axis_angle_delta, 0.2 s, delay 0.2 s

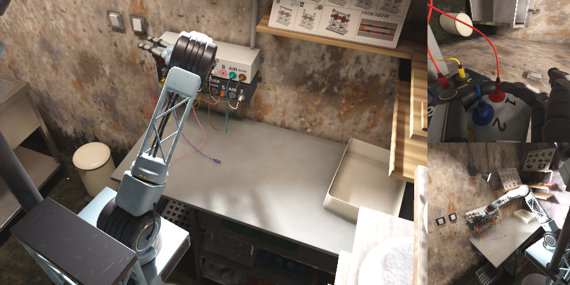R 788 471 352, 8 87 -48, -8 49 87, 6, tips 0 -18 157, 30 106 171, 0 12 160, -30 105 171. Base. Camera -249 -486 1239, 59 37 -72, 52 -85 -2

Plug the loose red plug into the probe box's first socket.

position: 0.1 -0.1 0.1; rotation: -0.33 -0.94 -0.06 0.2; gripper: 2.3; thumb: 0.0 -0.7 0.1; index: 0.0 1.8 -1.4; middle: 0.0 1.0 0.0; ring: 0.0 1.9 -1.4
